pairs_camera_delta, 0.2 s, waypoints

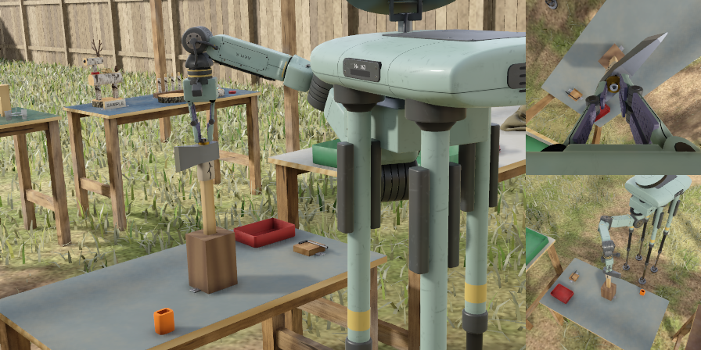R -155 -107 1984, 5 97 24, -100 3 7, 20. Base. Camera 784, -4 -97 -24

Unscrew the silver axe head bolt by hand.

position x=+0 y=+0 z=-1 rotation rx=+1.3 ry=+28.6 rz=+7.0 | base forward=+0 left=+0 turn_left=+0.0
